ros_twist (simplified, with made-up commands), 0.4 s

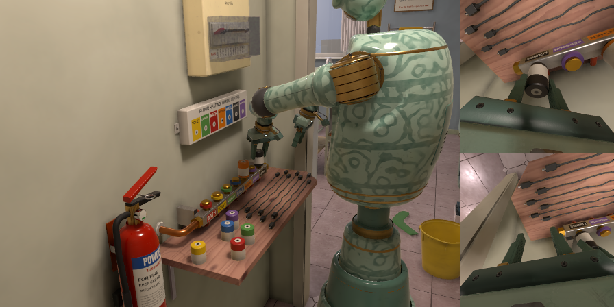R 356 -310 152, 34 0 -94, 1 100 0, 52. L 476 -177 124, 26 -18 -95, 57 82 0, 40. Base. Camera -127 1197 615, 45 -84 -31, -89 -46 -4

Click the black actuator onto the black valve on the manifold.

right_twist: {linear: {x: 0.000, y: 0.000, z: 0.000}, angular: {x: 0.00, y: 0.00, z: 0.00}}
right_gripper: {position: 0.052}
left_twist: {linear: {x: 0.000, y: 0.001, z: -0.042}, angular: {x: 0.00, y: 0.00, z: 0.00}}
left_gripper: {position: 0.031}
cmd_vel: {linear: {x: 0.000, y: 0.000}, angular: {z: 0.000}}
